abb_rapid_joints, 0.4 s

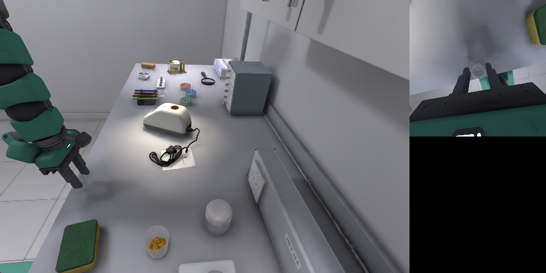R joints -19 11 -15 36 -66 -7 -72, 415 113 39, 18 -1 -98, -6 -100 0, 36. Torso joints 375. Camera 683 -284 472, 12 79 -60, 99 -11 6
MoveAbsJ [-19.2,10.9,-15.4,35.9,-66.4,-6.8,-71.6], vmax, fine, tool0;
g_MoveTo 35.9;
Set_torso [374.8];

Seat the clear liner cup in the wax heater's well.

MoveAbsJ [-19.3,10.9,-15.3,35.9,-66.6,-6.7,-71.6], vmax, fine, tool0;
g_MoveTo 30.6;
